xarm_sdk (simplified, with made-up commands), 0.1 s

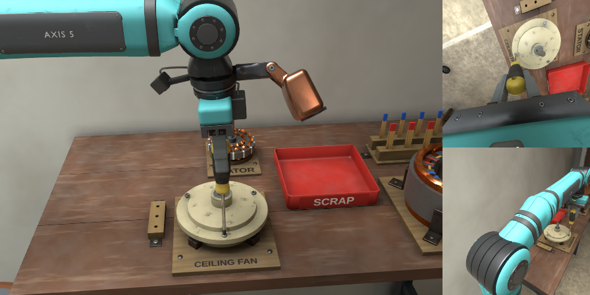R 649 192 228, 6 2 -100, -29 96 0, 31. Camera 841 -394 639, -26 80 -53, 95 30 -3
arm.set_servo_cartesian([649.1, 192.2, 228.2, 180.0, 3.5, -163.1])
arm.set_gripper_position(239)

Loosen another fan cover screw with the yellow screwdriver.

arm.set_servo_cartesian([648.6, 191.7, 226.9, 179.6, 2.8, -125.2])
arm.set_gripper_position(168)
